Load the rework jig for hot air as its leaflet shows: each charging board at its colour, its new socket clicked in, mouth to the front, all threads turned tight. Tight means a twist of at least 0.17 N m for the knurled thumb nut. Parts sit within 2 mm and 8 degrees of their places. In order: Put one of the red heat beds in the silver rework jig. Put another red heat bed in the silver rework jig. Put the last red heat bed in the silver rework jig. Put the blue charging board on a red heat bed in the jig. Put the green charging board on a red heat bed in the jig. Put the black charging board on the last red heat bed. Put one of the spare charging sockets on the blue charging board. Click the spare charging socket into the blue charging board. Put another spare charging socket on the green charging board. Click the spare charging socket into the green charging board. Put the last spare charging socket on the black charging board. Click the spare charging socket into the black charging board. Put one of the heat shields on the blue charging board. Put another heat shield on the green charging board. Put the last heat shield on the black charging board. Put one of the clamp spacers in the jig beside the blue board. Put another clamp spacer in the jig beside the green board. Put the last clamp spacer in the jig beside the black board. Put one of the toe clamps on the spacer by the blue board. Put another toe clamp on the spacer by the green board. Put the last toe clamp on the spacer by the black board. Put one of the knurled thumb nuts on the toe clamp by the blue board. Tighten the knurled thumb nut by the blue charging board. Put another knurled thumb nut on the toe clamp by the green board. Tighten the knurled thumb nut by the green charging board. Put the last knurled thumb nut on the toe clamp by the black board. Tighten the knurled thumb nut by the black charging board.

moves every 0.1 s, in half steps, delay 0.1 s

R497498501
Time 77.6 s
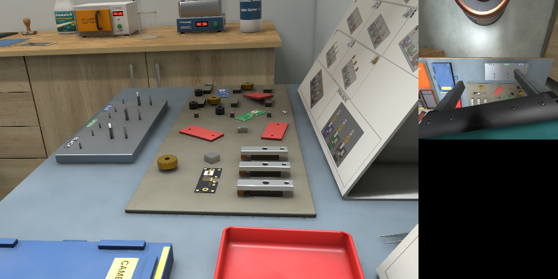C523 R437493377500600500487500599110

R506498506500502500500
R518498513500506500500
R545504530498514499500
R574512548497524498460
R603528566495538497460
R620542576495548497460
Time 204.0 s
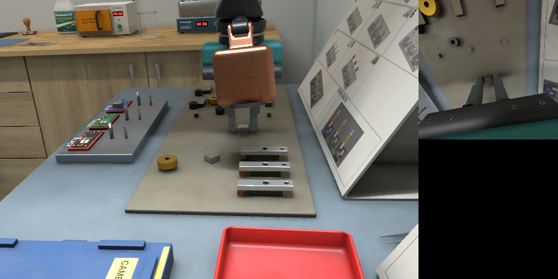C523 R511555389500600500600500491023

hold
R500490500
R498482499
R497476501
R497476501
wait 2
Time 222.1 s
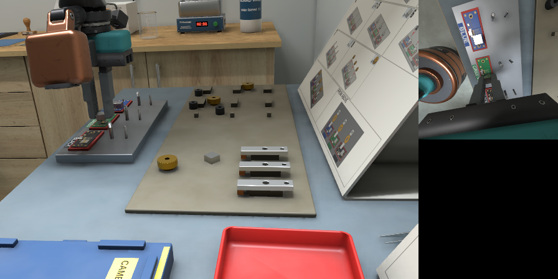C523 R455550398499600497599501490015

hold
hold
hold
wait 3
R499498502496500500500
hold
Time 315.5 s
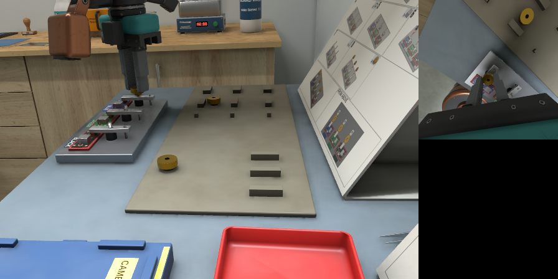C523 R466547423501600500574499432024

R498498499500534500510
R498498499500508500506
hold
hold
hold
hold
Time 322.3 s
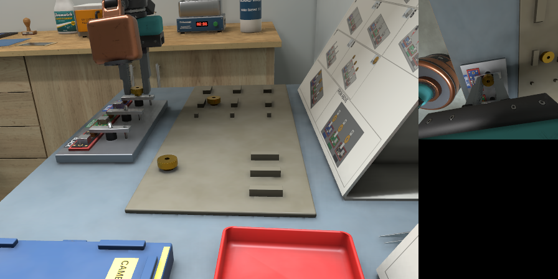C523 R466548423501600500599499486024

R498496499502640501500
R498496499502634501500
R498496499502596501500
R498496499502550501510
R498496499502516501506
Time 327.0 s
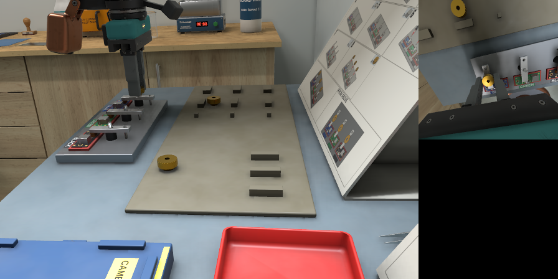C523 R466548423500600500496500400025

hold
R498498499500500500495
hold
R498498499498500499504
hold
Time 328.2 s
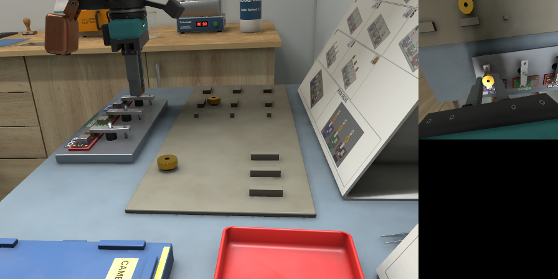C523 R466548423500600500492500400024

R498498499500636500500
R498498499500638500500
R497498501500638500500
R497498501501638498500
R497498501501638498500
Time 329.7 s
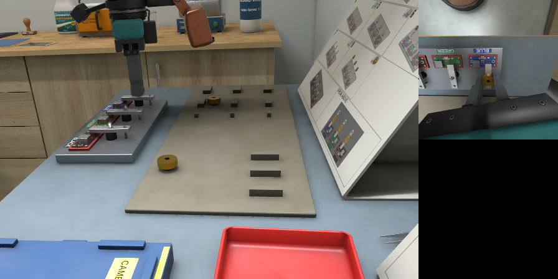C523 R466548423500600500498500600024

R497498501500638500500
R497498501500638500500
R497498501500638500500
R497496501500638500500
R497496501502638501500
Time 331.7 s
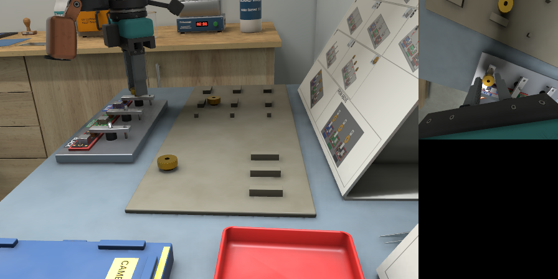C523 R466548423500600500547500412030

hold
R498498499500454500500
R498498499500408500500
R498498499500370500500
R498498499500360500500
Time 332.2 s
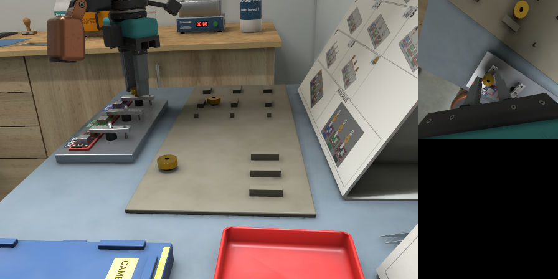C523 R466548423500600500572500430030

R498496499500358500500
R498496499501358498500
R498496499501360498500
R498498499499360497500
R498498499499360497500
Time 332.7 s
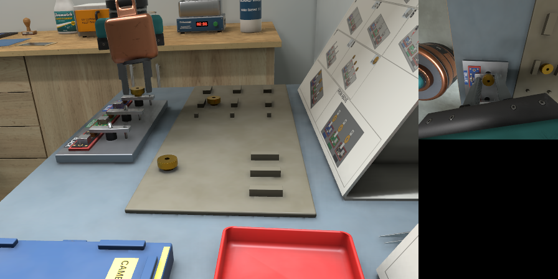C523 R466548423500600501596500526030

R498498499499358497500
R498498499500358500500
R498498499500358500500
R498498499500360500500
R498496499501360498500
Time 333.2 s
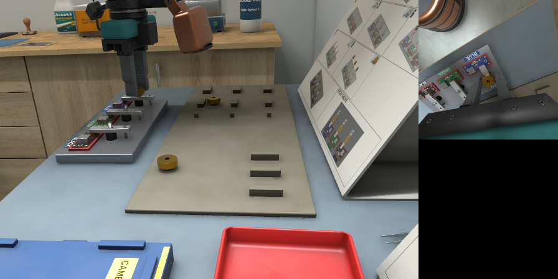C523 R466548423500600500526500597030

R498496499501360498500
R498498499500358500500
R498498499500358500500
R498498499500358500500
R498498499502360501500
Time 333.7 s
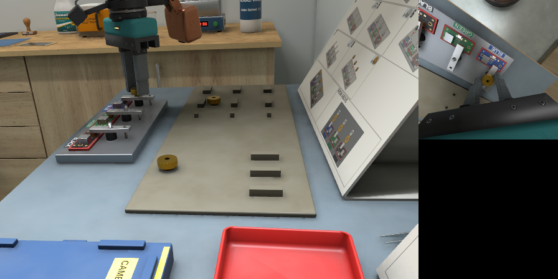C523 R466548423500600500429500571030

R498498499500360500500
R498498499500360500500
R498498499500360500500
R498496499500360500500
R498498499499358502500
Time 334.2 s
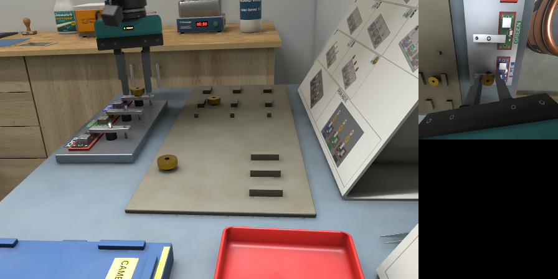C523 R466548423501600500403501475030

R498498499500358500500
R498498499500358500500
R498498499500360500500
R498496499500368500500
R500498500497406501500
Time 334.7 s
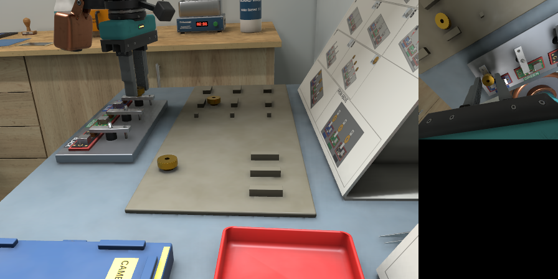C523 R466548423500600501472501404030

R500498500498450499500
hold
R497496501500498500495
hold
R498498499500500500495
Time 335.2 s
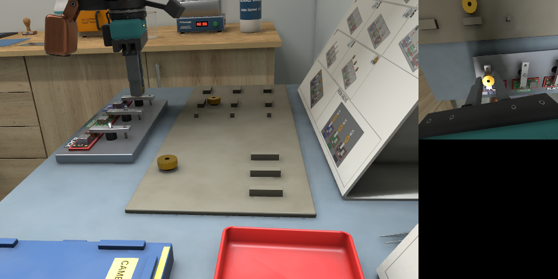C523 R466548423501600500504500400025

R498498499500500500500
R498498499500500500495
R498498499500500500504
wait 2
R497498501500546500500
R497498501500590500500
R497498501500628500500
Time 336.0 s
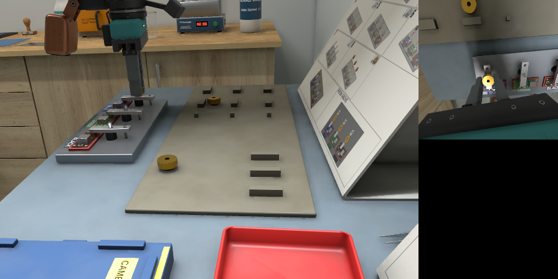C523 R466548423500600500500500400024

R497498501502636501500
R497498501503638499500
R498498499503638499500
R498498499501638498500
R498498499501638498500
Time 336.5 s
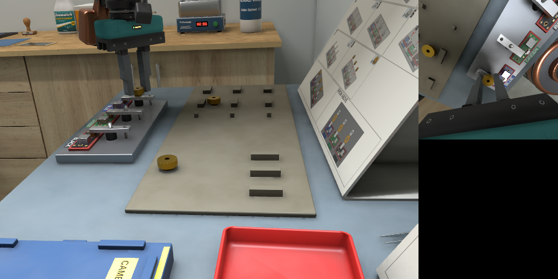C523 R466548423500600500417500444024

R497498501500638500500
R497498501501638498500
R497498501501638498500
R497498501501638498500
R498496499500638500500
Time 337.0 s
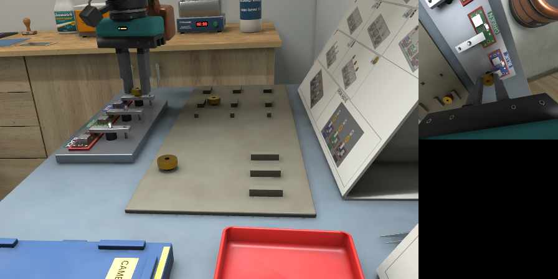C523 R466548423500600500409500541024

R498496499500638500500
R498496499500638500500
R497496501500638500500
R497496501500638500500
R497496501500638500500
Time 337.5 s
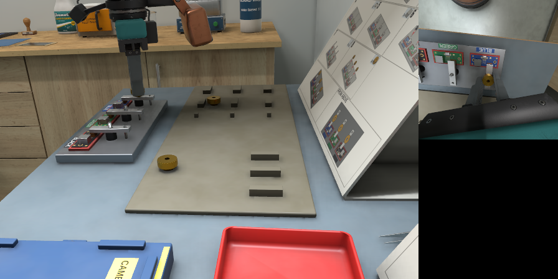C523 R466548423500600500477500597024

R497496501500638500500
R497496501500638500500
R498496499500638500500
R498496499500638500500
R498496499500638500500
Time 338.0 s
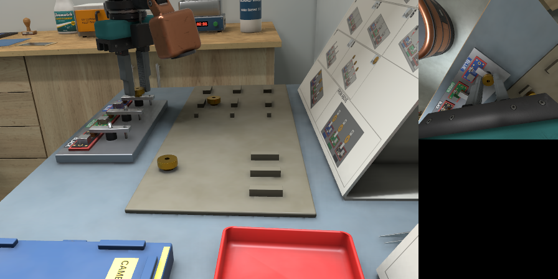C523 R466548423500600500578500563024

R497496501500638500500
R497496501500638500500
R497496501502638501500
R497496501502638501500
R498496499502638501500
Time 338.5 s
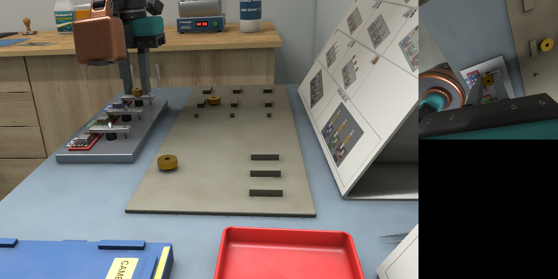C523 R466548423500600500594499466024

R498496499502618501500
R498496499502574501500
R497496501502534501510
R497496501500508500506
hold
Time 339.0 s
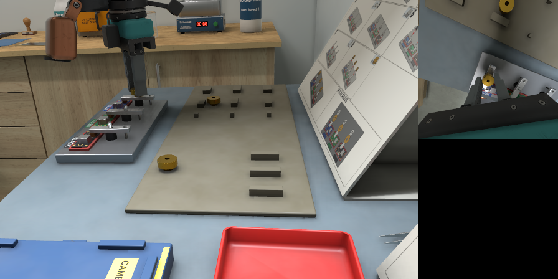C523 R466548423500600500548500412034

hold
hold
hold
R498498499500456500500
R498498499500412500500
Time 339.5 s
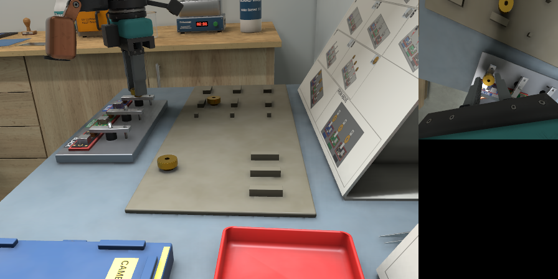C523 R466548423500600500548500412030

R498498499500374500500
R498498499500366500500
R498496499500364500500
R498496499500364500500
R498496499500364500500
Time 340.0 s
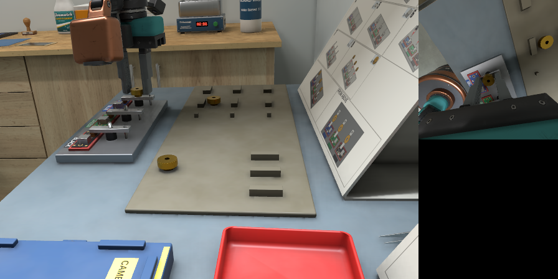C523 R466548423500600500598500482030

R498498499501364498500
R498498499501364498500
R498498499501364498500
R498498499499364497500
R498498499499364497500
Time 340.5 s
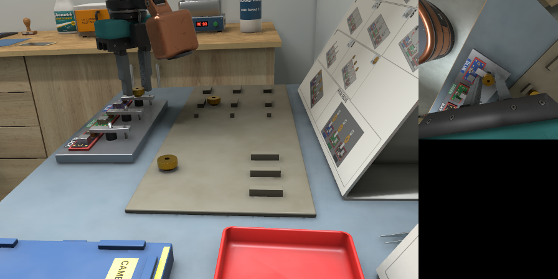C523 R466548423500600500568500573030

R498498499501364498500
R498496499500364500500
R498498499500364500500
R498498499500364500500
R498498499500364500500
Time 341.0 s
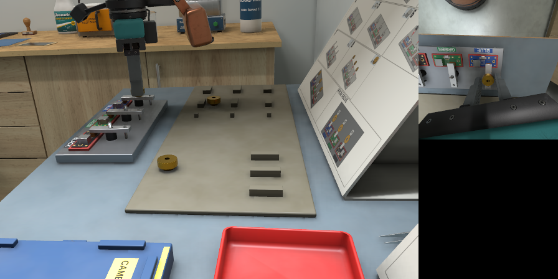C523 R466548423500600500475500597030

R498496499500364500500
R498496499500364500500
R498496499502378501470
R498498499502418501500
hold
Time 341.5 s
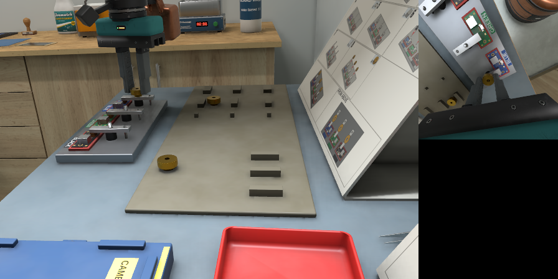C523 R466548423500600500406500534024

hold
hold
R498498499500500500500
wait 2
R498498499500546500500
R498498499500592500500
R498498499500628500500
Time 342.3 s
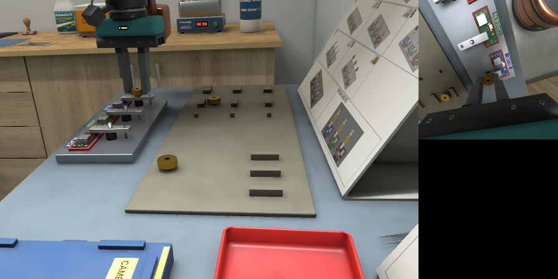C523 R466548423500600500404500529024

R498498499500636500500
R498498499500638500500
R498498499500640500500
R498498499500640500500
R498498499500640500500
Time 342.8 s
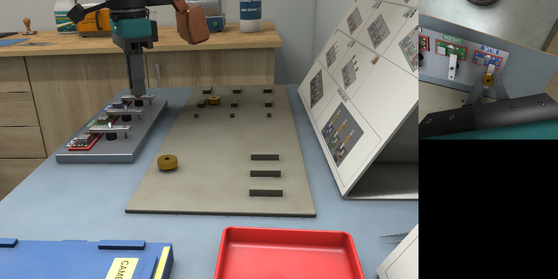C523 R466548423500600500470500596024

R498498499500638500500
R498498499500638500500
R497498501500638500500
R497498501500640500500
R497498501500640500500
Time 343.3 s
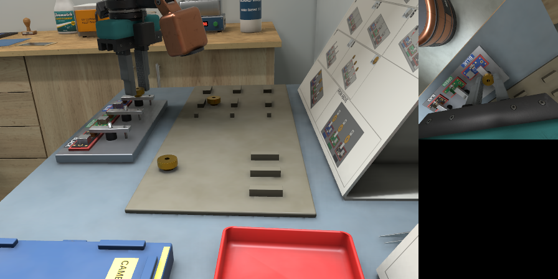C523 R466548423500600500566500575024

R498498499500640500500
R498498499499640502500
R498498499501632503500
R498498499502596501500
hold
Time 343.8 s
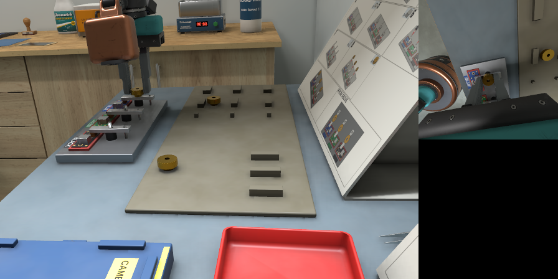C523 R466548423500600500599500483025

R498498499500516500500
hold
hold
hold
hold
R498498499500516500500
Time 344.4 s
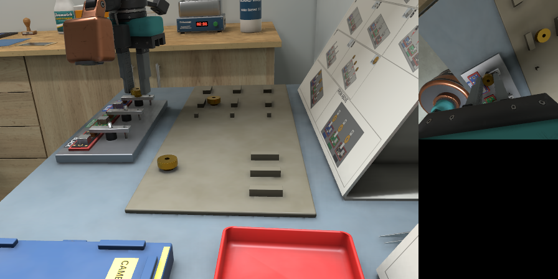C523 R466548423500600500592500462024

R498498499500528500500
R498498499500528500500
hold
hold
hold
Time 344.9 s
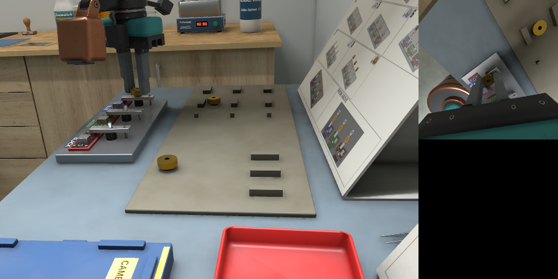C523 R466548423500600500587500450024

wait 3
R498498499500516500500
R498498499500528500500
R498498499500528500500
hold
hold
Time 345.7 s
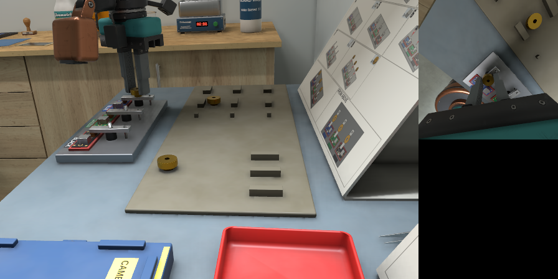C523 R466548423500600500580500440024

hold
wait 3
R498498499500516500500
R498498499500528500500
R498498499500528500500
hold
